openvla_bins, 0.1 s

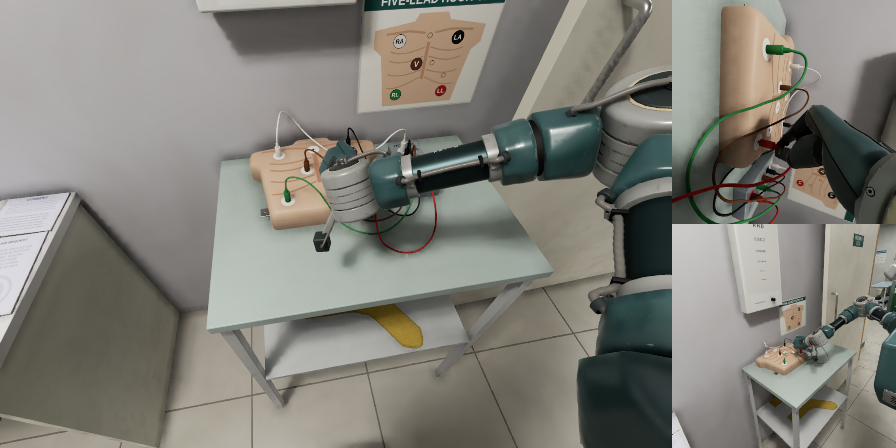R 44 -96 644, 54 -4 84, -72 -53 44, 0, tips 14 40 125, 17 51 126, 7 44 64, -9 41 57, -21 41 52. Base. Head -10 50. Camera 528, 0 -64 -77

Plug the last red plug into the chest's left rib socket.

128 129 129 128 128 128 1 128 128 128 128 128 128 128 128 128 128 128 128 128 128 128 128 128 128 128 128
